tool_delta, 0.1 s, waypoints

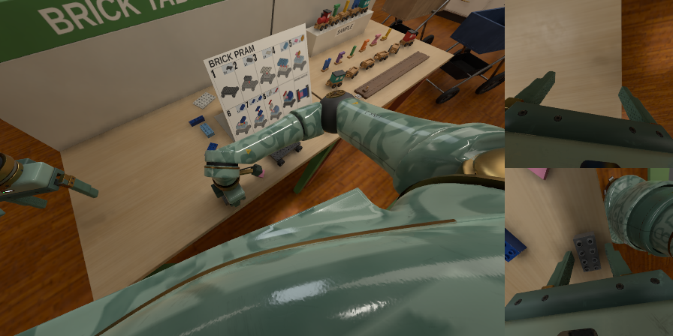R -67 535 187, 0 100 -1, 52 0 -85, 54. L -464 405 135, 0 100 -1, -97 0 -23, 110. Base. Camera 555, 0 88 48, 100 0 0

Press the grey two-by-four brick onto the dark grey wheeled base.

R500500500501500500460 L500500500499499500500 B500500499
